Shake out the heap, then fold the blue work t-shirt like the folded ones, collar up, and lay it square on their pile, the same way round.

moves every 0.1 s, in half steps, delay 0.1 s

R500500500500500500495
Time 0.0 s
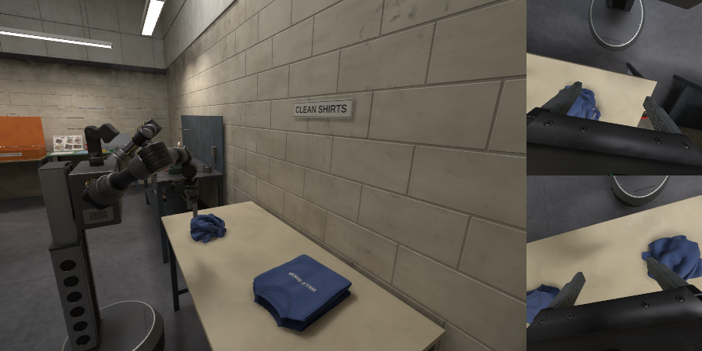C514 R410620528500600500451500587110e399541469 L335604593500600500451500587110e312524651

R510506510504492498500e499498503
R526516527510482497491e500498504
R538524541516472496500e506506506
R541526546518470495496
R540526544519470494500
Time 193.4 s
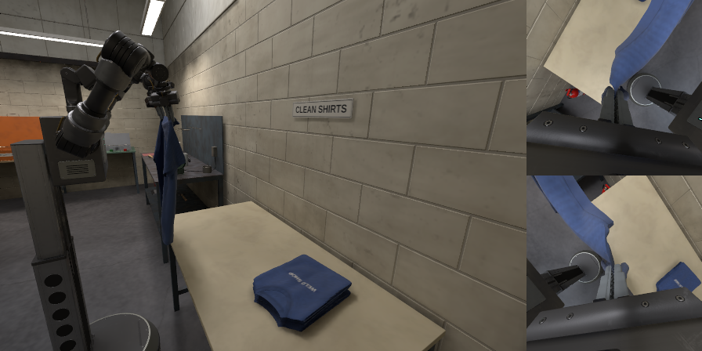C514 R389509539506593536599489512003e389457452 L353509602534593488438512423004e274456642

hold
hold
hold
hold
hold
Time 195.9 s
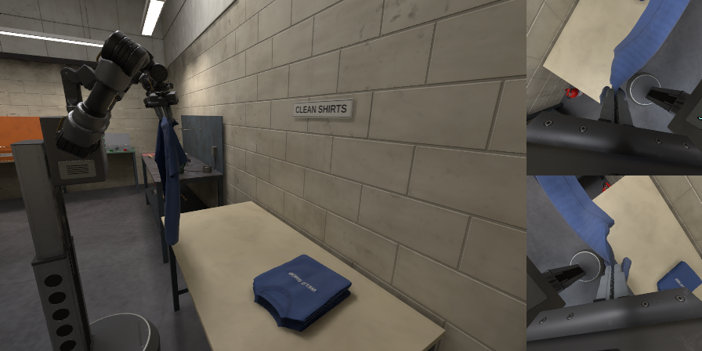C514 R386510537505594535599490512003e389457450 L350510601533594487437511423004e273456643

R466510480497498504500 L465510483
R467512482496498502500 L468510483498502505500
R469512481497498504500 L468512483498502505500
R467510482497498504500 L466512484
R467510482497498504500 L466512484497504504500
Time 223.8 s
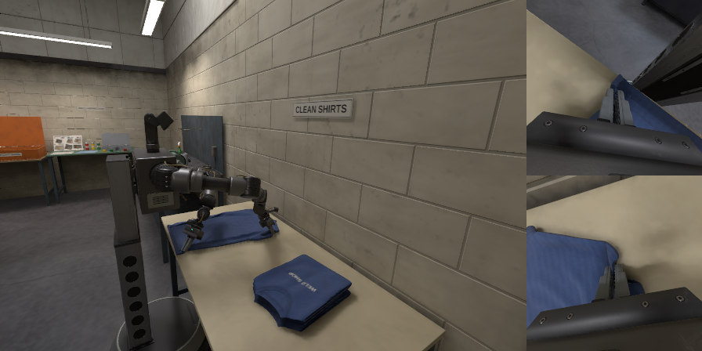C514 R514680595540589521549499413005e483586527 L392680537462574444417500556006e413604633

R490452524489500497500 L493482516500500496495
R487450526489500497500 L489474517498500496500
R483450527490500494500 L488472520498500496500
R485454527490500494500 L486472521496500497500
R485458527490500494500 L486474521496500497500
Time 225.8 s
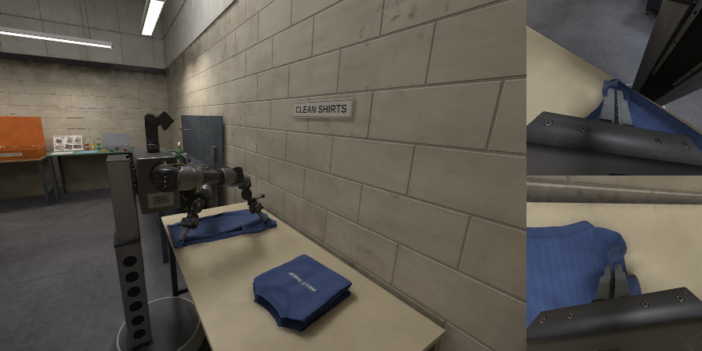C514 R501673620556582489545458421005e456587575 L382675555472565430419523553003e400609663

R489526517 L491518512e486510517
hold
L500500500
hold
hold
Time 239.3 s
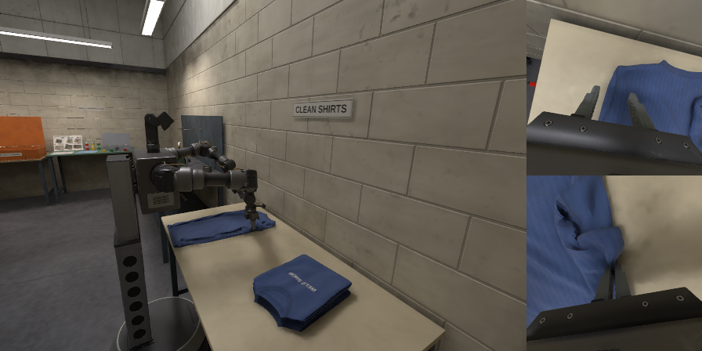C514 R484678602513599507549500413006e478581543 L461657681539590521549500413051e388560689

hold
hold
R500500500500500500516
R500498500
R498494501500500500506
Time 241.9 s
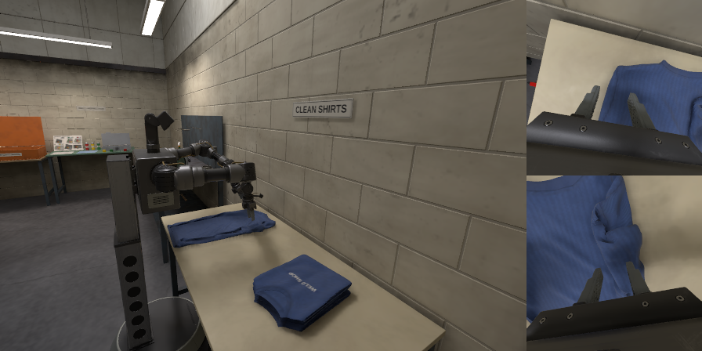C514 R480664610513599507549500413042e476572550 L461657681539590521549500413051e388560689

R463470500499460507500 L503506501
R456472499499460507500 L503506501
R452474499499460507500 L503508501
R450476500499460507500 L503508501501500497500
R445480500499460507500e496474505 L503506501
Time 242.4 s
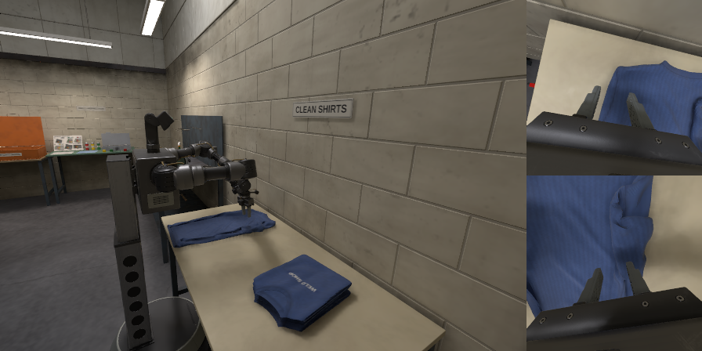C514 R470657610505599510575503433042e477567548 L462658681539589522549500413048e389562689

R442482502499460507500e495478507 L501506502
R437484502499460507500 L501506502
R436486501499460507500 L503506501500500500497
R439490501501460506500 L503506501500500500497
R444492501504460507500 L503504501
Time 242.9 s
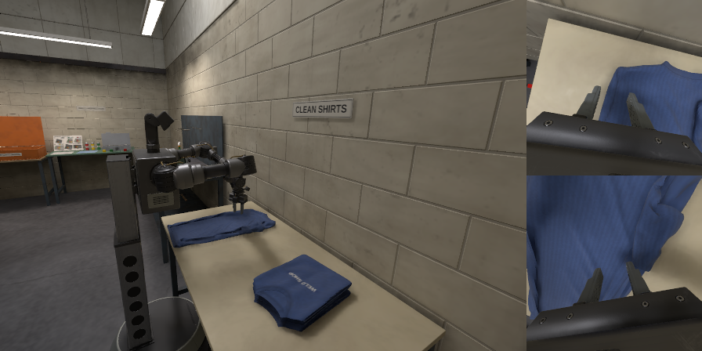C514 R455653611496599509592507462042e475563550 L463660682540589522549500413048e389563689

R443494504507462508500 L502504499501500497500
R440496503509462509500 L502504499
R438496504509462509500 L500506500
R436496503509462509500 L501504502
R432496505509462509500 L501504502
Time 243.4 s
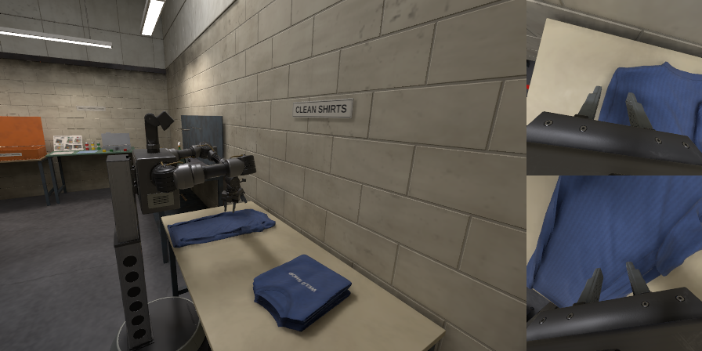C514 R441652612487598513599514495042e475564551 L463661682541588523549500413045e389564689

R428496505509460509500 L503504501
R427496504509460509500 L502504499
R427496504509462509500 L502504499
R427498504509462509500 L501504502502500499500
R429498504509462509500 L501504502502500499497
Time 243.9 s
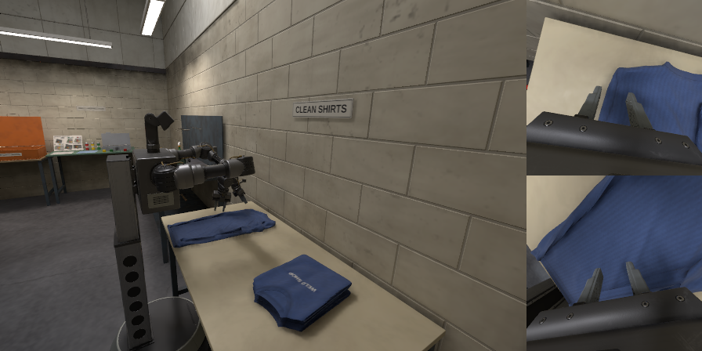C514 R424651613475596514594520528042e473566555 L464662682541588523549500413045e389565688

R427498504509460509500 L503504501
R429496504509462509500e485500527 L503504501
R433498503509462509500e485500527
R435498502509462509497e480506527 L500504500
R426502502512462509500 L502506499501500497500
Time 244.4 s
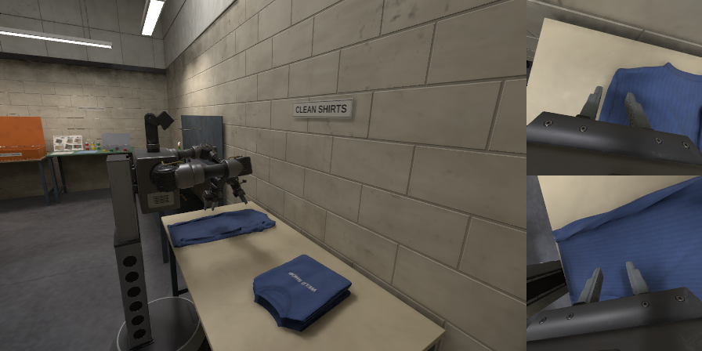C514 R407651614465593512578522559042e469567562 L464663682541588523549500413042e390566688

R418504504513464511500 L503508501
R413508507516464512500 L504504503
R412514505516464512500 L501506502500500500497
R412520505516464512500 L502506499500500500497e498510501
R413524504516466512500 L502506499e499514503
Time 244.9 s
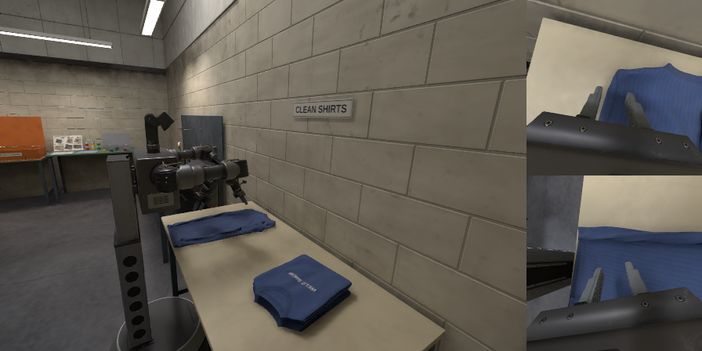C514 R386653615453588509554520582039e462575570 L465665683542587523549500413039e390568688

R418526504516466512500 L503508501502500499500e498512501
R424526503516464512500 L504506503
R432524501516464512500 L503508501
R436526499514466513500 L503508501
R428530498514466513500 L503510501501500497497
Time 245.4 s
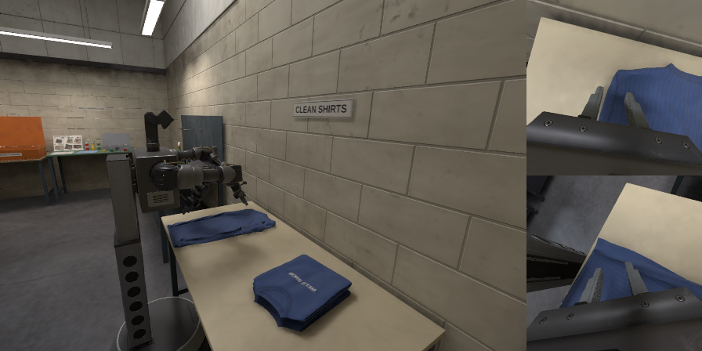C514 R367659616442582504525512596039e454584577 L465667683543587524549500413039e390570688

R418538500516468512500 L505512502501500497495
R417548498516468512500 L506518503501500497500
R429548496516468512500 L506516503501500497500
R459534495509478509500 L504512503
R485514497
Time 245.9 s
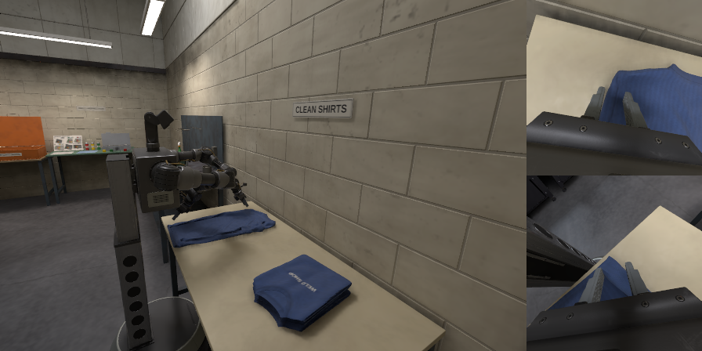C514 R349669615434575497497501600039e442595583 L467670683544586525549500413034e390573688

hold
hold
hold
L500500500
hold
hold
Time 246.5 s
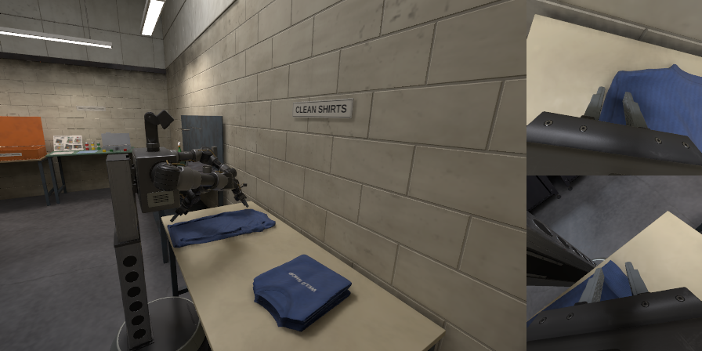C514 R349670615434575496495501600039e442595583 L467671684545586525549500413034e390573688

R500502500 L500500500
hold
hold
hold
R496524497501500502497 L504526503500500500503
R492544498e487542493 L506550506
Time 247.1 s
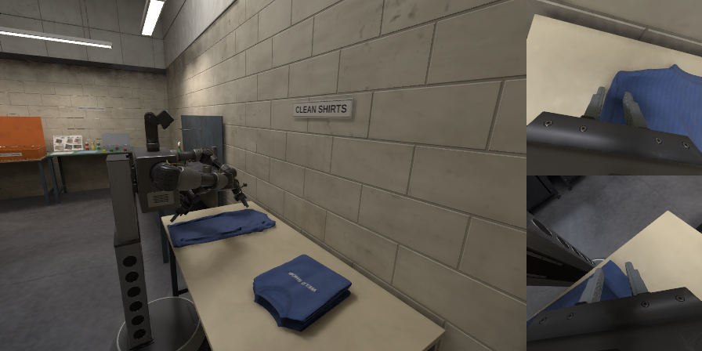C514 R348672615433575496495500600039e442596583 L467672684545586525549500413034e390574687

R494548497500500500500e487550489 L505554504
R497534499e490540490 L504536503
R499524498 L501522497
R499520498 L498518496
R500512500 L499512498
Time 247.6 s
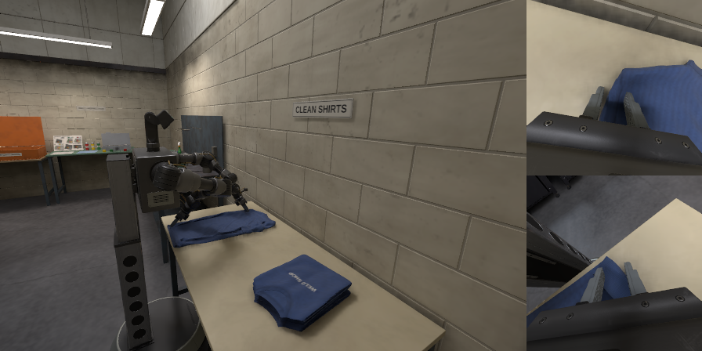C514 R347680615433574496495500600036e439604581 L468680684545586525549499413037e392581686

R502510499502500499491 L498512501500500500491
R501510497 L499512498
R502510495499500498483 L502512495501500502482
R502510495 L501512497
R503510496501500497491 L501512497499500503491
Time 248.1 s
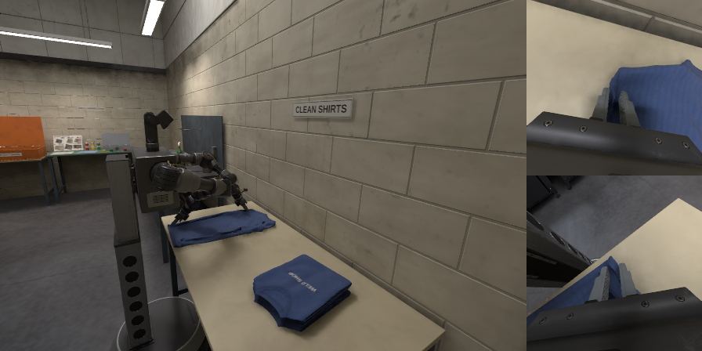C514 R347680614433574496495501600018e440604581 L468680683546585525549499413019e392581685

R502510495 L501512497
R503510496502500499495 L501512497499500503495
R503510494500500500495 L503512496501500502495
R503510494 L502512495
hold
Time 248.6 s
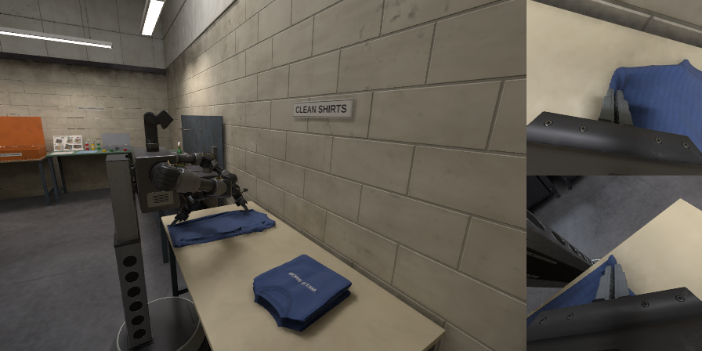C514 R347680613432574497495500600004e441605580 L469680683546585525549499413004e392582684

L500512496499502503500
L501512497499502503490
hold
hold
R506496490 L502490492
R508482486 L506468485
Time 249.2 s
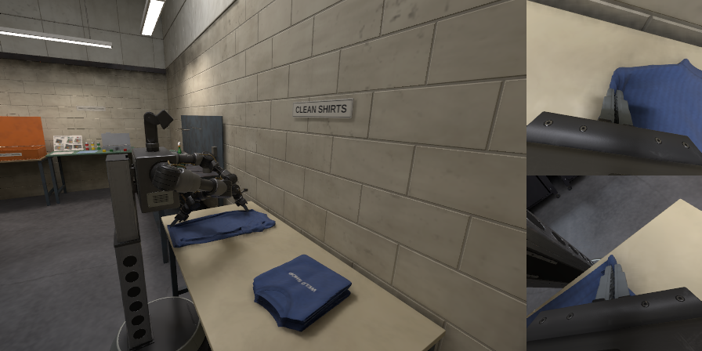C514 R347680613432574497495500600004e441605580 L469680682546585525549500413003e393581684

R508472486502500499500 L512450480501500502500
R507468487 L511444478
R508472486503500501500 L512444473504500503500
R508474486504500503500 L512448473505500504500
R508478486504500503500 L515450469
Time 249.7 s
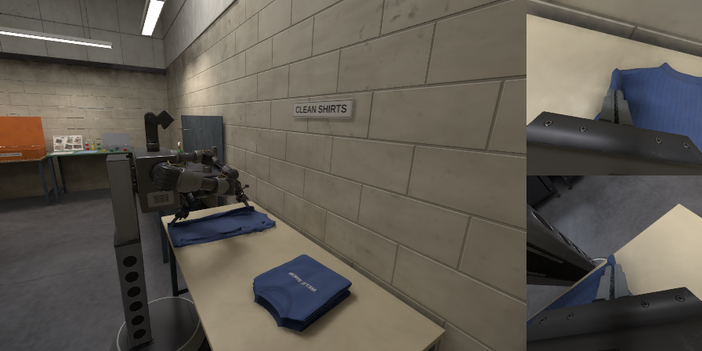C514 R349673609433574498495499600004e446601578 L471668677544586526549501413003e396573682

R510478485504500503500 L515452469504500503500e527462474
R510480485504500503500 L517450468505500502500
R507482484505500504500 L515452469506500503500
R509482484505500504500 L516454466506498503500
R510484485504500503500 L517454465
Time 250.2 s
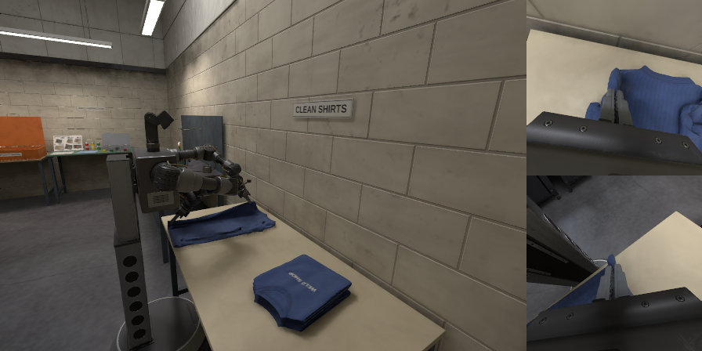C514 R352668606431572501495495600004e452600574 L475657669542586529549506413003e401564675

R510484485505500502500 L517456464504500503500
R510486485 L517458465504500503500
R506492490504500503500 L510474476504500503500
hold
hold
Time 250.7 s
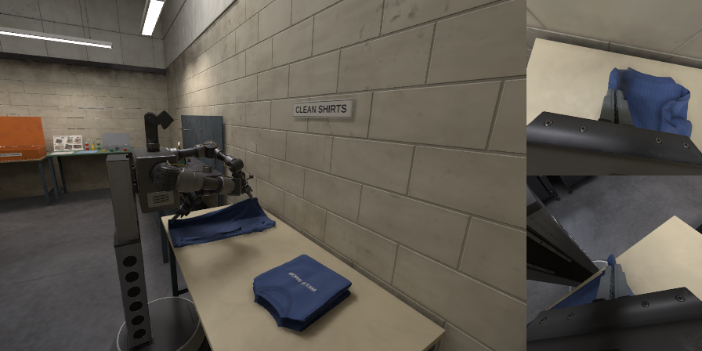C514 R354665603430571503495491599004e455599571 L478648662541586532549510413003e405560669

hold
hold
hold
hold
R499500498
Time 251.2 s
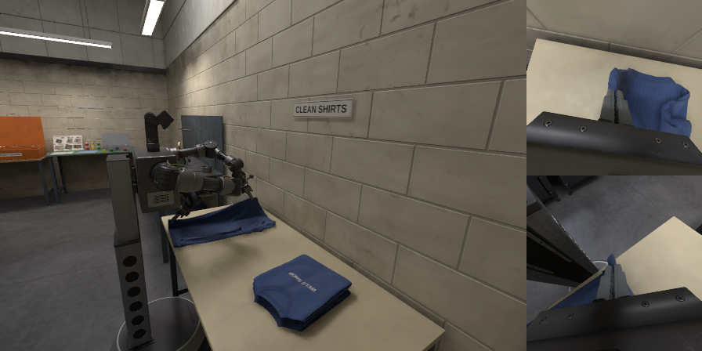C514 R354665603430571503495491599004e455599571 L478648662541586532549510413003e405560669

hold
hold
L500498500
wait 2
L500500500
hold
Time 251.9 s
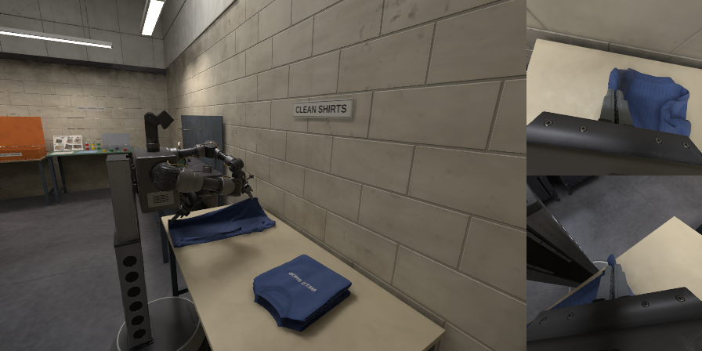C514 R354665603430571503495491599004e455599571 L478648662541586532549509413003e405559669

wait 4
R503502494503500501500 L508508486504500503500
R507502487506500503500 L515516473507500505500
R509504484507500505500 L519522464510500506500
R511506483509500504500 L518526467512500505500
R507510484509500504500 L514532472513500507500
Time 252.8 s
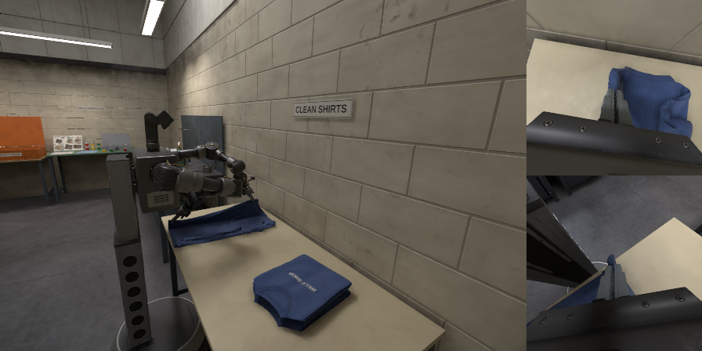C514 R355666600428569506496487599004e458602567 L481651657538585536549515414003e410563659

R506512485509500504500 L513534477513500507500
R507512487507500505500 L510538481513500507500
R507512487507500505500 L509540484515500506500
R505516488507500505500 L507542487516500507500e516550446
R501518490510500506500 L506542494516500507500e512556448
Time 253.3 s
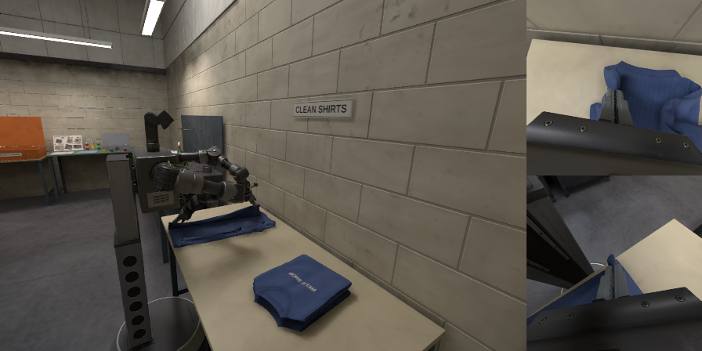C514 R357669597426566510496480598004e461607560 L484660652533583545547527416003e416573645

R500518496510500506500 L502544504514500508500e506560458
R501520497509500504500 L497544511513500507500e502558470
R500520500509500504500 L492542518513500507500e497554479
R498522501509500504500 L489540522513500507500e496546480
R494520506507500505500 L485536527513500507500e495542487
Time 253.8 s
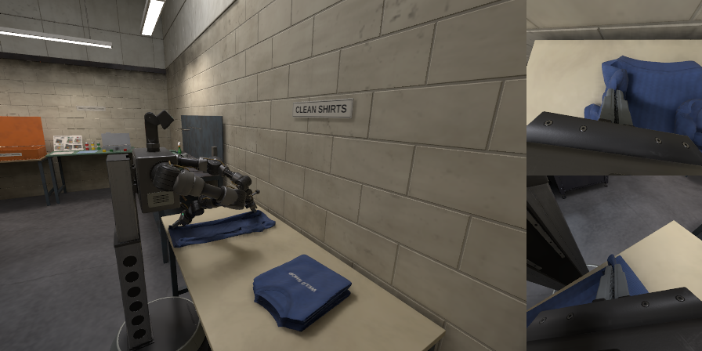C514 R357673596423562515497472596004e462613553 L484671654528579554545539420003e416586637

R492516507507500505500 L484526529510500506500
R494510506 L487514523506500503500
hold
hold
L500500500
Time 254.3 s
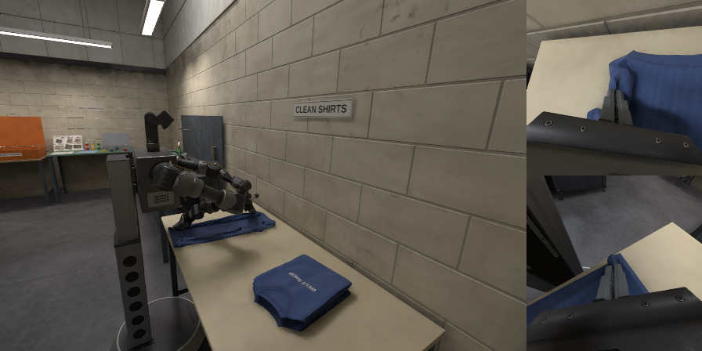C514 R356676597421559518498468595004e461616552 L481675659526577559544545422003e416590638

hold
hold
hold
hold
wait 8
R497492504497500499500 L496488505499500498500
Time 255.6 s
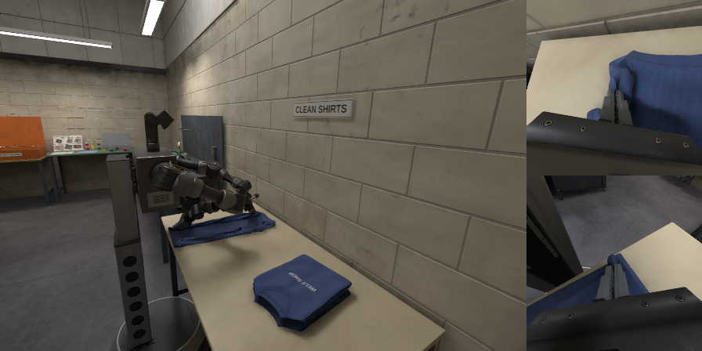C514 R356676597421559518498468595004e461616552 L481675659526577559544545422003e416590638

R497486506496500497500 L494474510496500497500
R494480510496500497500 L492466518494500497500
R492482511496500497500 L489468522494500497500
R492484514495500498500 L487472523494500497500
R492486514494500497500 L487474523494500497500
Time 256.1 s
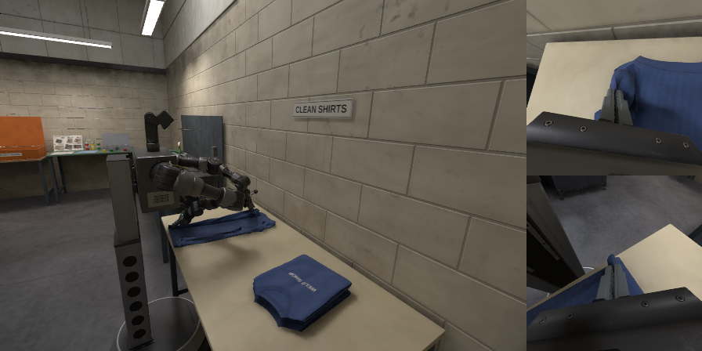C514 R355673599423561516497472596004e460613557 L479668663528578555545540420003e414583649

R489486517494500497500 L487478526494500497500
R488486520495500496500 L483480527494500497500
R486488521495500496500 L482482530494500497500
R488490520496500497500 L483484527494500497500
R491494512497500499500 L489490517
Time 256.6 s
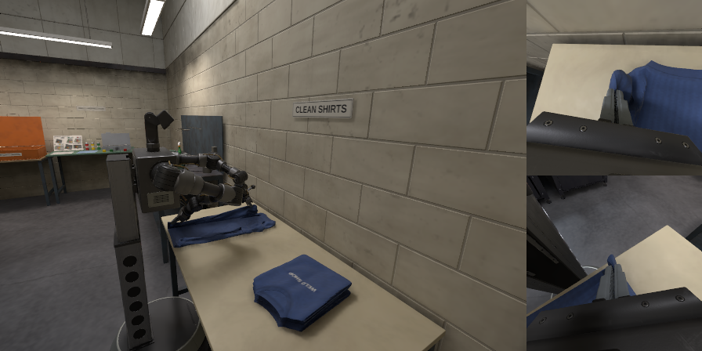C514 R352669604424564513497476597004e456609564 L475664670530581551546534418003e409577661

hold
hold
L502500499
R500500500
hold
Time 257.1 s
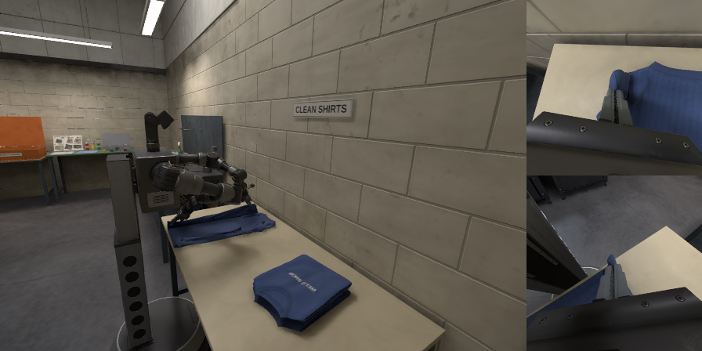C514 R352669605424564513497477597004e456609565 L475663670530581551546534418003e409577662

hold
R501500502
R501500502
hold
hold
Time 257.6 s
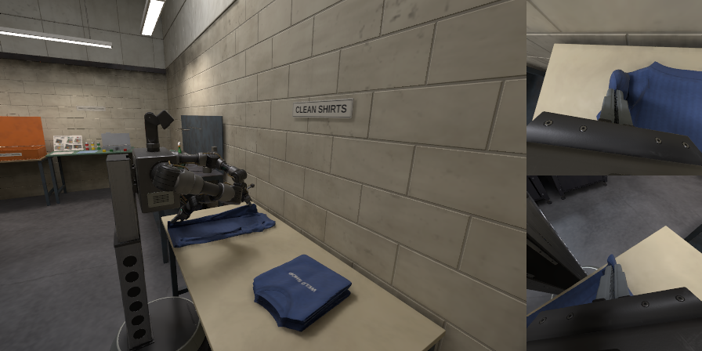C514 R352669605424564513497477597004e456609565 L475663670530581551546534418003e409577662

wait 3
R495500507497500499500 L493500513497500499500
R490502515494500497500 L486502524494500497500
R488504520493500495500 L480504534491500496500
R488506520493500495500 L480506534490500494500
R489508517493500495500 L483510532490500494500
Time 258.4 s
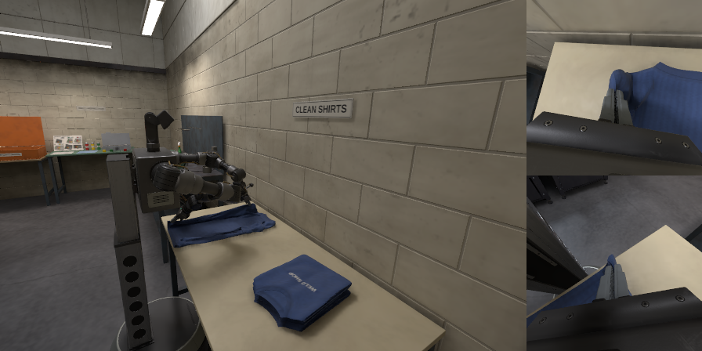C514 R350670608426566510496481598004e452607569 L472664675532582547547530417003e404576671

R489512517494500497500 L485514527490500494500
R491516516494500497500 L486520524490500494500
R492516514494500497500 L486522521490500494500
R494510510 L491516516493500495500
R497504504
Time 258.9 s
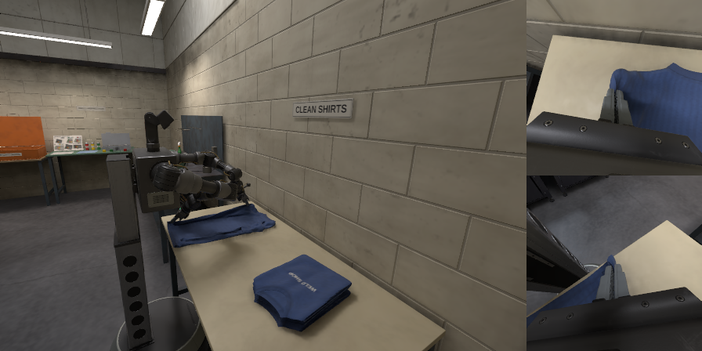C514 R348673612428569506496486599004e447607574 L469668681536584541548521415003e397578680

hold
R501500497500500500500
hold
hold
hold
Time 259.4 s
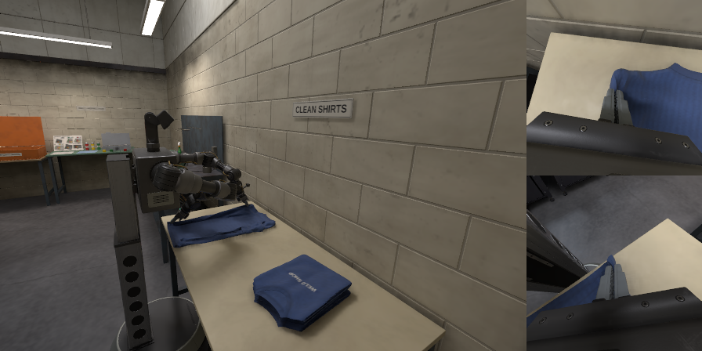C514 R348673612428569506496487599004e447607574 L469668682537584540548520415003e397578680

hold
hold
hold
R503498494503500501500 L505498488504500503500
R507498487506500503500 L513498477510500506500
